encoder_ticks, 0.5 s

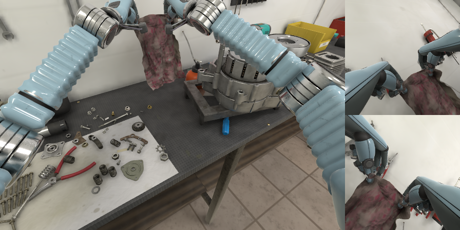R joints 67 55 -36 80 27 -39 43, 792 -236 1194, 57 1 -82, 82 6 57, 0, tips 17 83 125, 18 94 128, 7 70 80, -10 65 58, -22 62 51. L joints 78 15 -31 64 16 -39 45, 778 -122 1196, 47 -38 -79, -79 21 -57, 0, tips 17 -82 125, 17 -97 128, 5 -58 81, -15 -108 128, -21 -61 52. Torso joints 391. Head -19 41. Camera 126 -27 1357, 71 -24 -66, -32 -95 0
2815,2673,1643,2953,2353,1599,2538,0,17,83,125,18,94,128,7,70,80,-10,65,58,-22,62,51,2939,2224,1691,2779,2229,1601,2564,0,17,-82,125,17,-97,128,5,-58,81,-15,-108,128,-21,-61,52,391,1836,2518

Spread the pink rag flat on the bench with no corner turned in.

2782,2667,1641,2957,2333,1603,2542,0,18,102,117,23,70,118,7,69,76,-10,65,58,-21,62,51,2925,2217,1682,2751,2291,1615,2538,0,19,-102,116,22,-73,119,7,-57,76,-12,-88,121,-21,-61,53,391,1836,2518
